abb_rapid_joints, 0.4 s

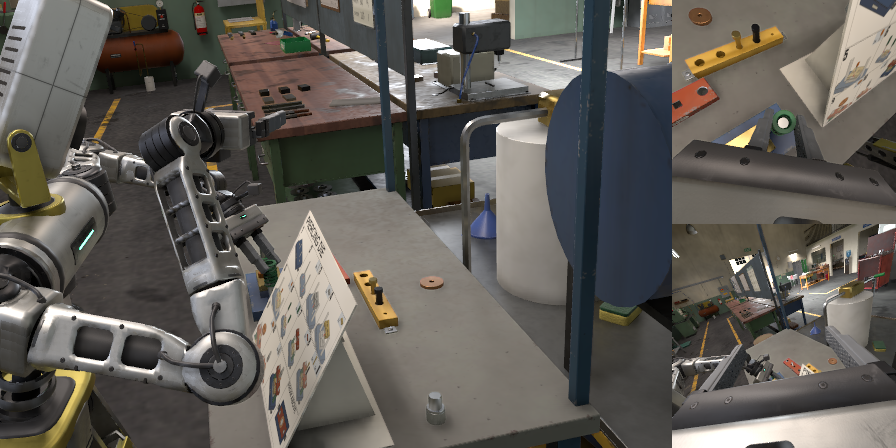R joints 71 11 -33 126 -122 69 30, 362 86 476, 38 92 -7, 92 -38 -4, 110. L joints 94 110 -109 130 -83 41 -25, 346 342 113, 53 -41 -75, -60 -80 1, 30. Torso joints 432. Base. Camera 464 -978 703, 2 93 -37, 99 -6 -9
T_ROB_R: MoveAbsJ [71.4,10.9,-33.5,125.6,-122.5,68.9,30.2], vmax, fine, tool0;
T_ROB_R: g_MoveTo 110.0;
T_ROB_L: MoveAbsJ [94.3,110.3,-108.5,129.9,-83.3,40.7,-24.9], vmax, fine, tool0;
T_ROB_L: g_MoveTo 29.6;
Set_torso [432.1];
Set_base [0.0,0.0,0.0];

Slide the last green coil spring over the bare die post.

T_ROB_R: MoveAbsJ [71.3,10.9,-33.5,125.6,-122.5,68.8,30.2], vmax, fine, tool0;
T_ROB_L: MoveAbsJ [94.5,108.7,-116.0,127.8,-86.3,34.9,-26.5], vmax, fine, tool0;
T_ROB_L: g_MoveTo 19.8;
Set_base [0.0,-0.1,0.0];
